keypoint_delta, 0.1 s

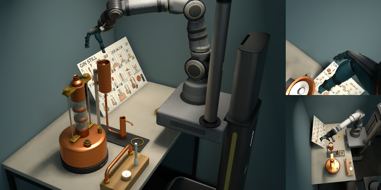R -207 673 1473, -1 100 -2, -82 1 58, 81, tips 13 -8 104, 18 87 105, 4 87 106. Base. Camera 1841, 0 53 85, 100 0 0

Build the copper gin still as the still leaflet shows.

R483523546510502518489500482t500497499i500502500m500502500 B500500500
